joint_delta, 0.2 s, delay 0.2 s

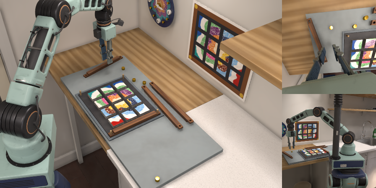R joints -64 48 -5 66 4 67 25, 324 550 108, 0 -1 -100, 57 -82 1, 31. Torso joints 419. Base. Camera 305 -756 1000, 11 75 -65, 99 -14 0

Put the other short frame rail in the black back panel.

R475588509386497521522500 B500500500
